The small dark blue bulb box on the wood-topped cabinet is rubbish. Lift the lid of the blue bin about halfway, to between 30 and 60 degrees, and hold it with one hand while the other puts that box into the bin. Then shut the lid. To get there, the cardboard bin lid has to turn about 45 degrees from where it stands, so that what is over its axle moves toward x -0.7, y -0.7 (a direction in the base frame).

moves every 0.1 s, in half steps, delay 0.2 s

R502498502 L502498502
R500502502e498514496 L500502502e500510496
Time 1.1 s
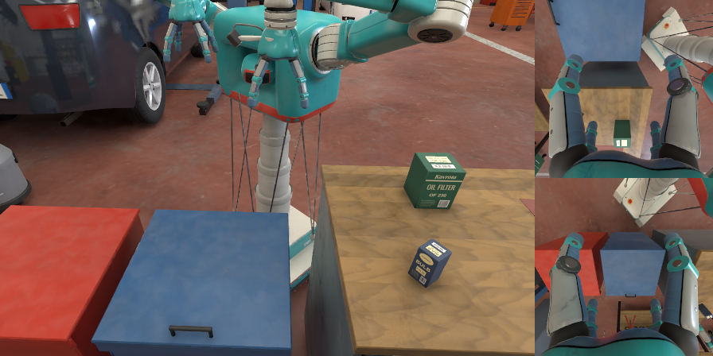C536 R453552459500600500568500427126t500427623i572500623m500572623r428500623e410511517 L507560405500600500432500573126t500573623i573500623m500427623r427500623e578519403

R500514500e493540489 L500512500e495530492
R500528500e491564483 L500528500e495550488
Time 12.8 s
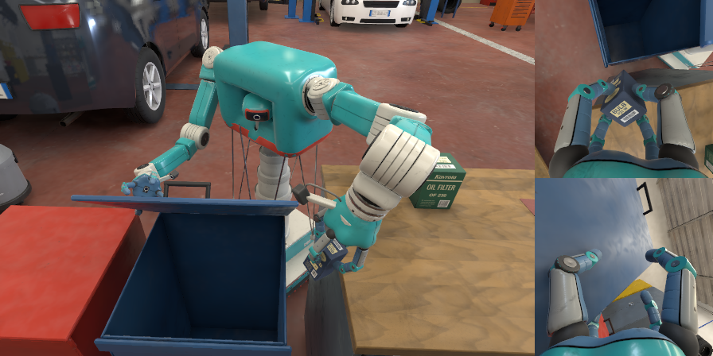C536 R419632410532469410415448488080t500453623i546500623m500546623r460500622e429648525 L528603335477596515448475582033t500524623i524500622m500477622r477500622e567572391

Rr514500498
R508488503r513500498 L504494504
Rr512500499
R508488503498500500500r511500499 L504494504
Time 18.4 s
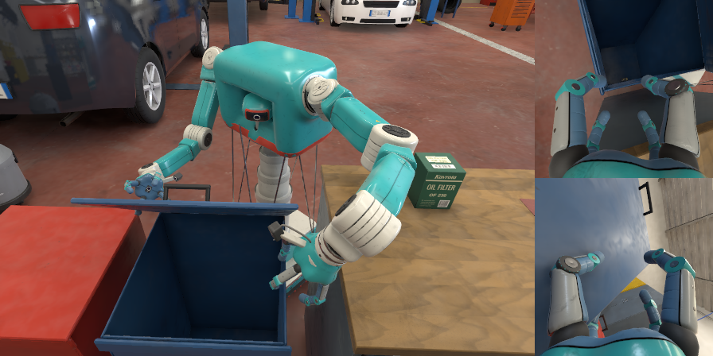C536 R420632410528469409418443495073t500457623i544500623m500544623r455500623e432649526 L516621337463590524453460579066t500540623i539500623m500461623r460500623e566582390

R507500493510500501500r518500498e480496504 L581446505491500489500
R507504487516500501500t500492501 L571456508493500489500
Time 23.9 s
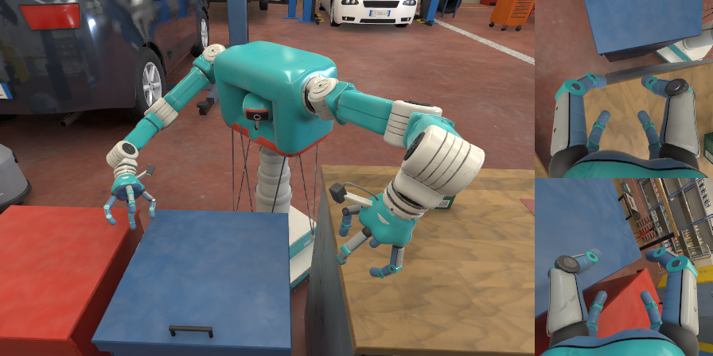C536 R413639401536537414412483456080t500453623i547500623m500547623r453500623e399619520 L541603337476596516448474582066t500540623i539500623m500461623r460500623e576571395

R501476514
R501486508
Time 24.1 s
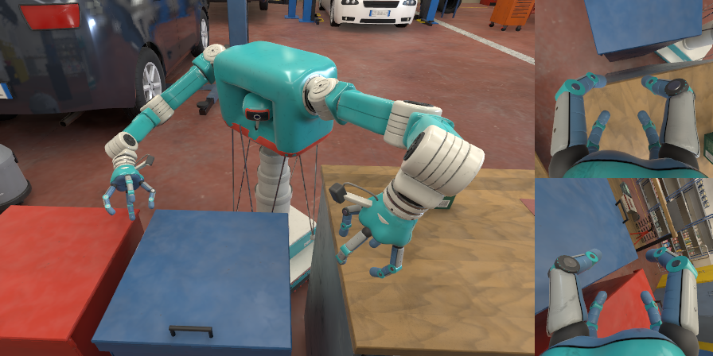C536 R412634404536537414412483456080t500453623i547500623m500547623r453500623e396618522 L541603337476596516448474582066t500540623i539500623m500461623r460500623e576571395

hold
hold
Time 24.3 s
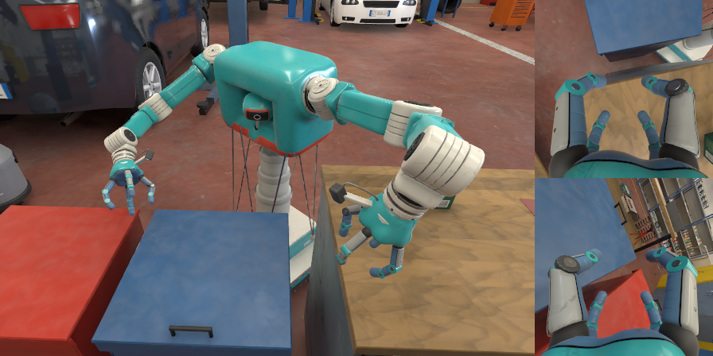C536 R412632405536537414412483456080t500453623i547500623m500547623r453500623e396618523 L541603337476596516448474582066t500540623i539500623m500461623r460500623e576571395

R500496500
hold
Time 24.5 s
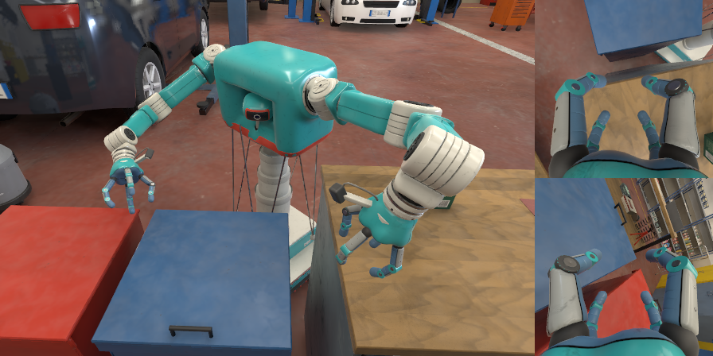C536 R412632405536537414412483456080t500453623i547500623m500547623r453500623e395618523 L541603337476596516448474582066t500540623i539500623m500461623r460500623e576571395

hold
hold
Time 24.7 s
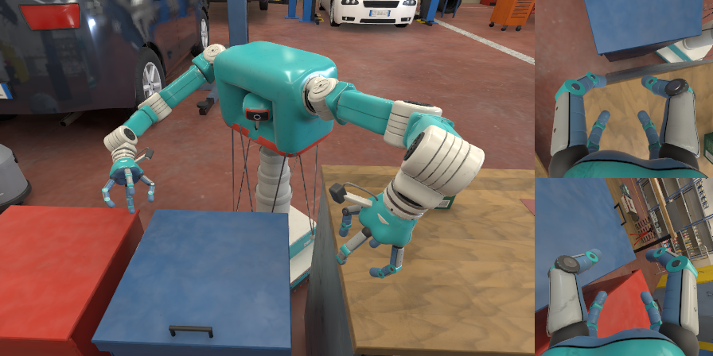C536 R412632405536537414412483456080t500453623i547500623m500547623r453500623e396618523 L541603337476596516448474582066t500540623i539500623m500461623r460500623e576571395

hold
hold
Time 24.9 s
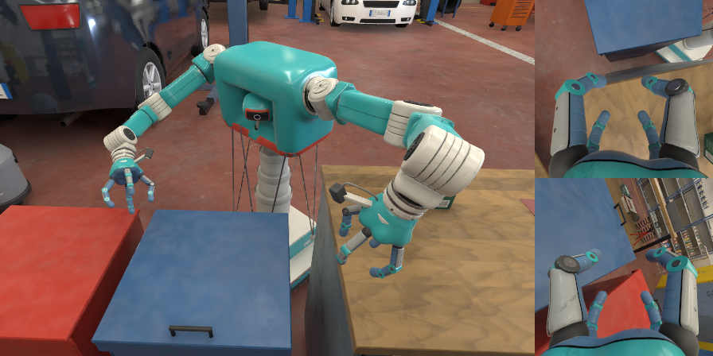C536 R412632405536537414412483456080t500453623i547500623m500547623r453500623e396618523 L541603337476596516448474582066t500540623i539500623m500461623r460500623e576571395

hold
hold
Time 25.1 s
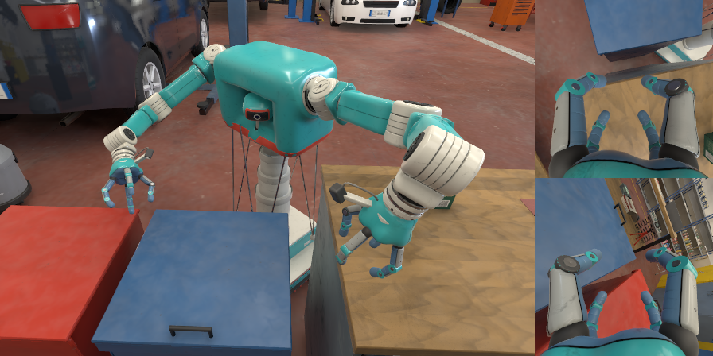C536 R412632405536537414412483456080t500453623i547500623m500547623r453500623e396618523 L541603337476596516448474582066t500540623i539500623m500461623r460500623e576571395

done
